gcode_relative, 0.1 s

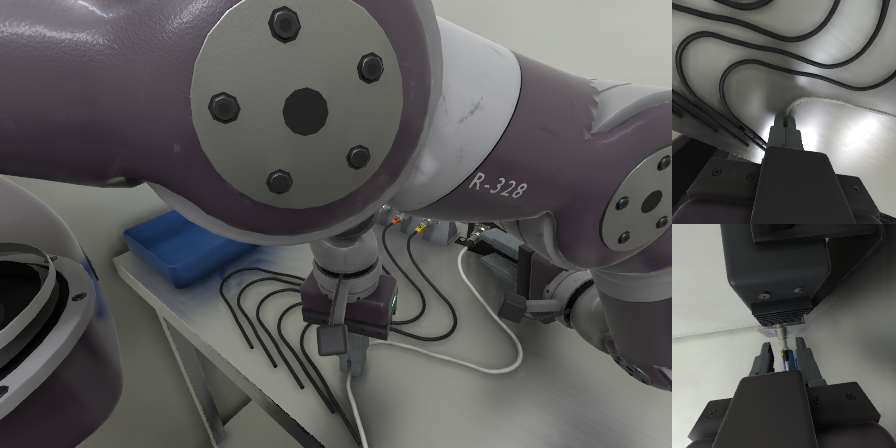R 578 -299 59, 57 81 -12, -1 -14 -99, 33. L 326 -211 12, 1 0 -100, 27 -96 0, 4. Base. Camera 91 -386 373, 68 54 -50, 59 -81 -6

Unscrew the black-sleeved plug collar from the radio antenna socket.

T2 G91 G1 X0.0 Y0.0 Z0.0 A0.0 B0.0 C0.0 S0.0
